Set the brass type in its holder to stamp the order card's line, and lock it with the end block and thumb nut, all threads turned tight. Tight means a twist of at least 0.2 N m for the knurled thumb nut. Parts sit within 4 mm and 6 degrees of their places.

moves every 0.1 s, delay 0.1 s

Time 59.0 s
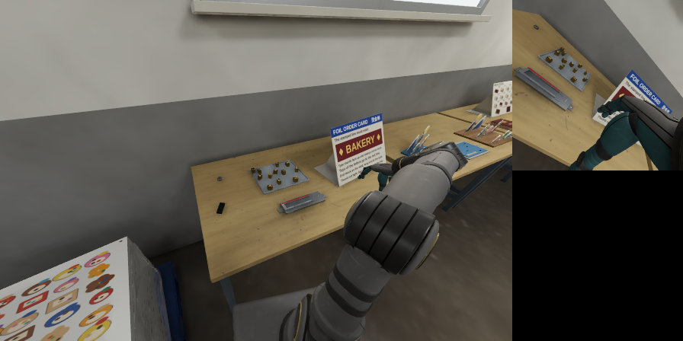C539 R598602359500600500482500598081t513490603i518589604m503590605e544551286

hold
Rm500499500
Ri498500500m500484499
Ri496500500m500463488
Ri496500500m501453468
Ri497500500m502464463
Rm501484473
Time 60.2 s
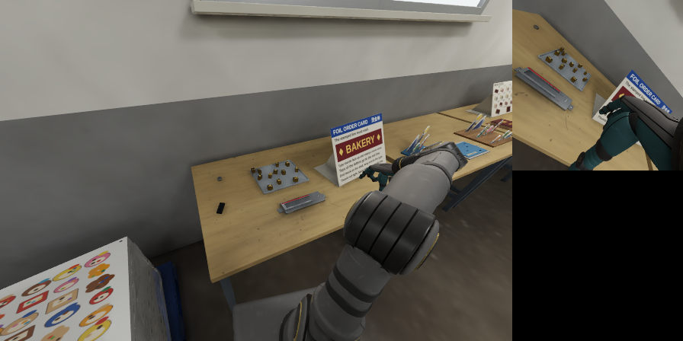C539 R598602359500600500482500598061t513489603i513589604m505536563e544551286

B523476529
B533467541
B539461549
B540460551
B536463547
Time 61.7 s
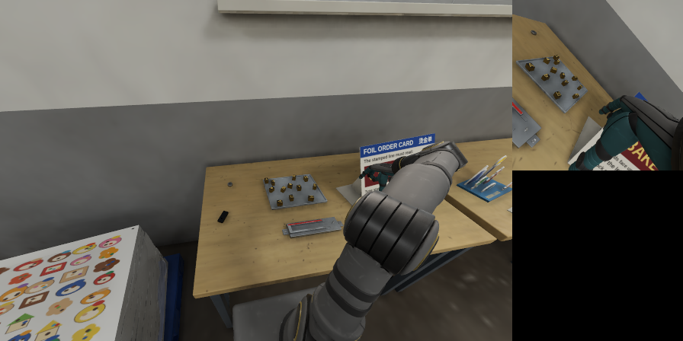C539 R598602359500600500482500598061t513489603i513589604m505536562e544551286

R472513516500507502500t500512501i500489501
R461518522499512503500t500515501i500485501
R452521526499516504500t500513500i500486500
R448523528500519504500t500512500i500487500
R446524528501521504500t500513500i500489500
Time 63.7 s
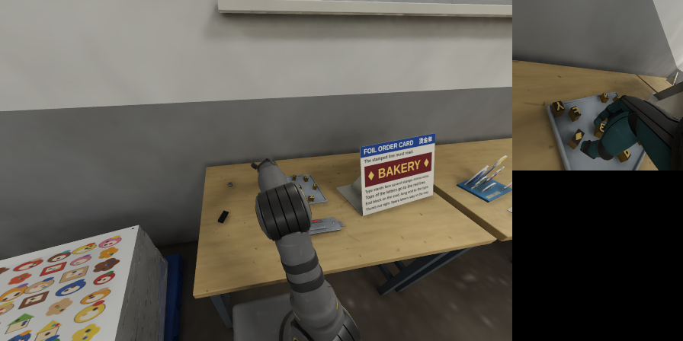C539 R520639401485597518578500563019t512517604i513561605m506536562e512562301

R499508501
R500504500
hold
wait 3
R499499502
R498500504
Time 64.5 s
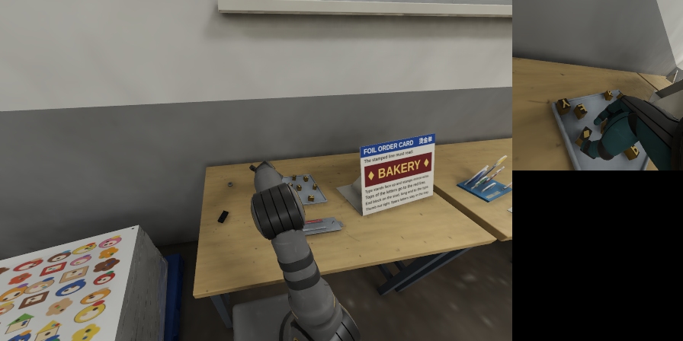C539 R519642401485597519579500562019t512517604i513561605m506536562e509564303

R498502503
R500504502
R500507500
R501509500
R500510500
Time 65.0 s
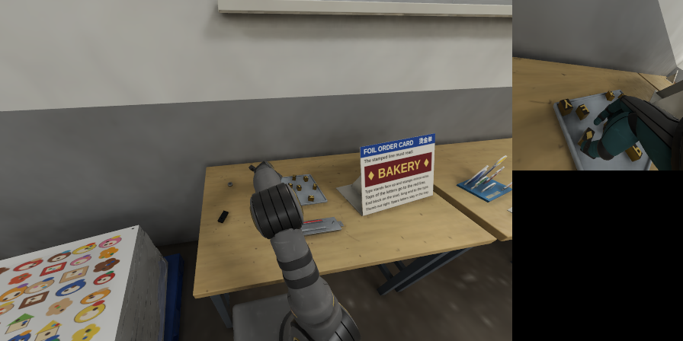C539 R518644402485597519579500562019t512517604i513561605m506536562e509565304

R501509500
R501507500
R501504500
hold
hold
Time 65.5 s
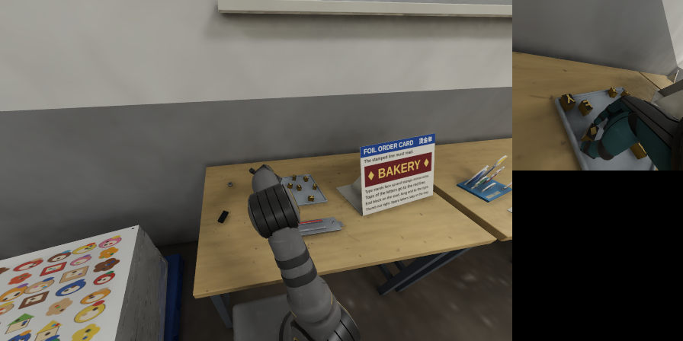C539 R518647402485597519579500562019t512517604i513561605m506536562e508566305

hold
Rt500506500i500496500
hold
Ri500496500
Rt500505500i500496500
Rt500504500i500496500
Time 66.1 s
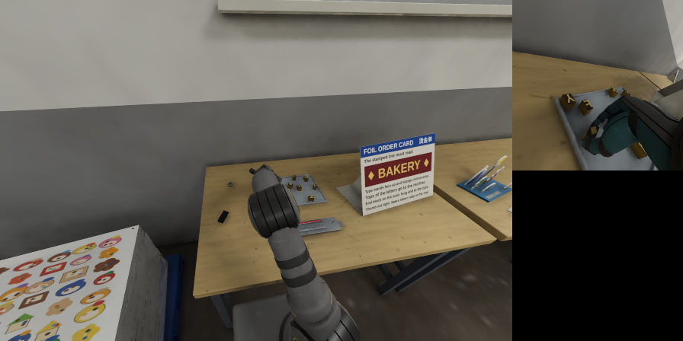C539 R518647402485597519579500562012t512523605i513557605m506536562e508566305

Rt501500500i500499500
Rt501505499i501495499
Rt501510497i501490497m500500498
Rt501514496i502487496m500500497
hold
R500498500t501514496i502487496m500500497
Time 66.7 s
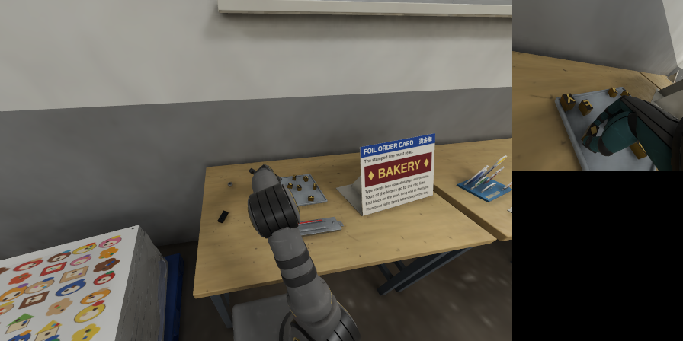C539 R518647402485597519579500562009t513524604i513556605m506536560e508566305

R500493500
R501484499500498500500m500500497
R502473497500496501500
R507469487500491501500
R513471469499483502500m500500497
